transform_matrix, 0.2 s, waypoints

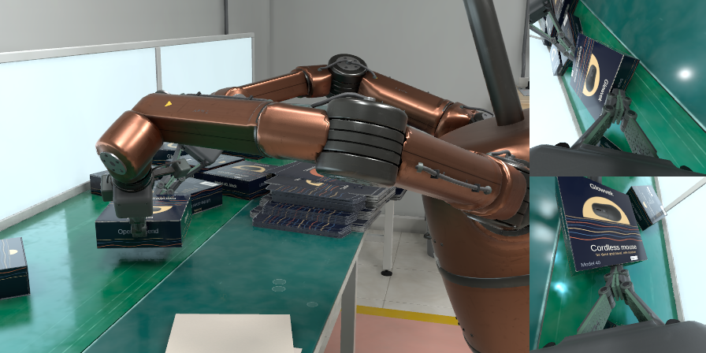R 838 119 869, 44 57 -69, 74 21 64, 0. L 781 323 869, 30 -63 -72, -30 65 -70, 0. Camera 246 1322 1244, 27 -93 -24, -96 -28 -1
right matrix: -0.510 0.737 0.443 0.838 0.794 0.206 0.572 0.119 0.331 0.643 -0.691 0.869; gripper: 0.000
left matrix: -0.905 -0.303 0.298 0.781 -0.425 0.648 -0.632 0.323 -0.002 -0.699 -0.715 0.869; gripper: 0.000

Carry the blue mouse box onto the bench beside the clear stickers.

right matrix: -0.577 0.719 0.387 0.812 0.742 0.264 0.617 0.131 0.341 0.643 -0.685 0.870
left matrix: -0.902 -0.311 0.300 0.747 -0.432 0.654 -0.621 0.318 -0.003 -0.690 -0.724 0.871
